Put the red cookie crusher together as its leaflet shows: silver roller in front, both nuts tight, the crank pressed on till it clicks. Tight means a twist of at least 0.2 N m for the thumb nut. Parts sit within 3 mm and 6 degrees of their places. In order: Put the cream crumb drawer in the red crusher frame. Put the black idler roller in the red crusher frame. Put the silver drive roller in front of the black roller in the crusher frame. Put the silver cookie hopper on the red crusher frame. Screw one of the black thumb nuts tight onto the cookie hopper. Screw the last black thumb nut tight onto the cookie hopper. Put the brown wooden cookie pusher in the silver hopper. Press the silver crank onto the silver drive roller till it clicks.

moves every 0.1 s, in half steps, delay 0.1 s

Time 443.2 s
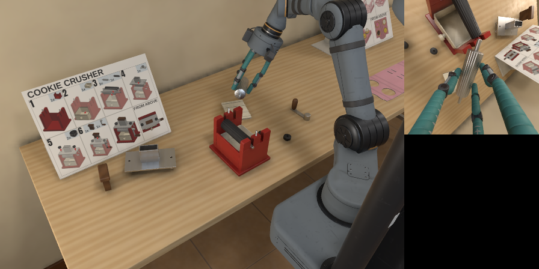C542 R529667503457589487441461429054e584588460

R505486444501466518500
R507488444503466518500
R505490444503468520500
R505492444503468520500
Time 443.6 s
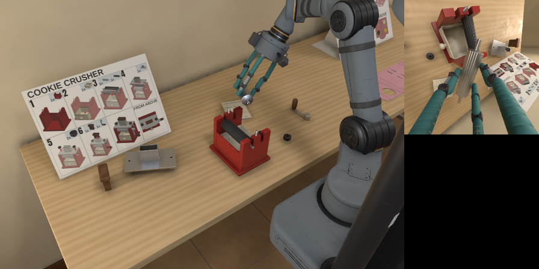C542 R530664491450584477467457416054e589586456

R505496444503468520500
R505500444503470520500
R504508449503470522500
R505516453506470523500
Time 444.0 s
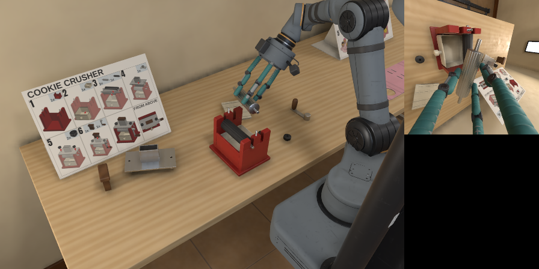C542 R531664479444576467493457410054e594585453

R505524465505474519500e513516508
R504526477504480515500
R504520487502486512500
R501512494501492508500
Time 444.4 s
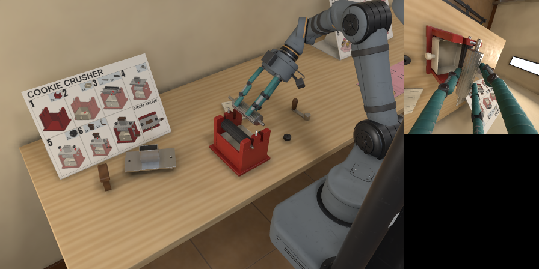C542 R532669471440569459517461410054e596588454

R500506498
hold
hold
hold
